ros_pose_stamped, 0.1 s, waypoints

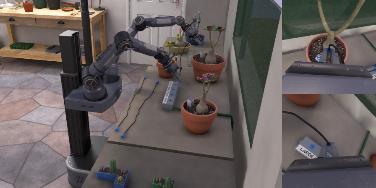R 601 31 118, 60 12 -79, 60 -72 35, 13. L 716 337 282, 75 -27 -61, -34 -94 0, 13. Base. Camera 749 -1790 933, -20 87 -46, 98 22 0
right_pose: {position: {x: 0.6011, y: 0.0308, z: 0.1179}, orientation: {x: 0.870, y: 0.370, z: 0.320, w: 0.064}}
right_gripper: {position: 0.0133}
left_pose: {position: {x: 0.7161, y: 0.3373, z: 0.2816}, orientation: {x: 0.882, y: -0.155, z: 0.438, w: 0.077}}
left_gripper: {position: 0.0134}
base: {forward: 0.0000, left: 0.0000, turn_left: 0.000}

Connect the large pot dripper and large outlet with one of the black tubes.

right_pose: {position: {x: 0.5886, y: 0.0354, z: 0.1298}, orientation: {x: 0.896, y: 0.271, z: 0.351, w: 0.006}}
right_gripper: {position: 0.0003}
left_pose: {position: {x: 0.7167, y: 0.3382, z: 0.2814}, orientation: {x: 0.882, y: -0.155, z: 0.438, w: 0.077}}
left_gripper: {position: 0.0002}
base: {forward: 0.0004, left: 0.0003, turn_left: 0.000}
